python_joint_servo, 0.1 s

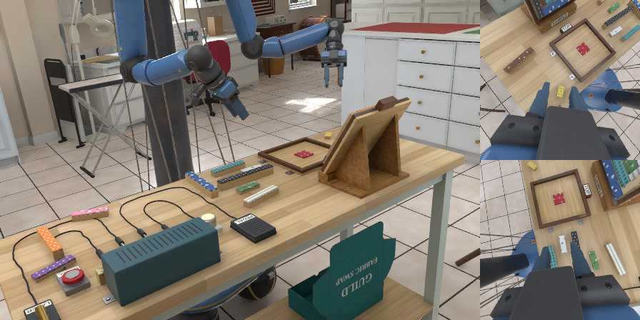R joints -1 -14 120 31 -94 -67, 378 -99 208, 16 51 -84, 96 -29 0, 41. L joints 41 6 98 35 -109 -92, 439 366 213, 28 -49 -83, -88 -48 -1, 41. Torso joints 845. Camera 1307 -1098 585, -64 68 -36, 74 66 -8
right.servo_j([-0.010, -0.250, 2.089, 0.536, -1.635, -1.172])
right.gripper.move(0.041)
left.servo_j([0.717, 0.111, 1.717, 0.619, -1.895, -1.605])
left.gripper.move(0.041)
torso.move(0.845)

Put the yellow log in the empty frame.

left.servo_j([0.735, 0.101, 1.734, 0.577, -1.950, -1.677])
